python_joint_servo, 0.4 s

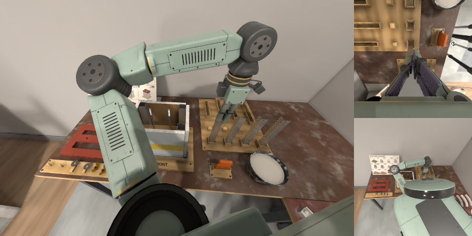R joints -17 113 66 115 59 100 6, 481 -283 202, 0 0 -100, -93 37 0, 1. Torso joints 611. Base. Head -17 47. Camera 232 -24 528, 65 -20 -73, -30 -95 0
arm.servo_j([-0.295, 1.965, 1.159, 2.014, 1.033, 1.739, 0.103])
arm.gripper.move(0.001)
torso.move(0.611)
base.move(0.000, 0.000, 0.000)
head.move(-0.302, 0.819)

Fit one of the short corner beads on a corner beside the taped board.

arm.servo_j([-0.291, 1.988, 1.130, 1.979, 1.005, 1.767, 0.112])
arm.gripper.move(0.000)
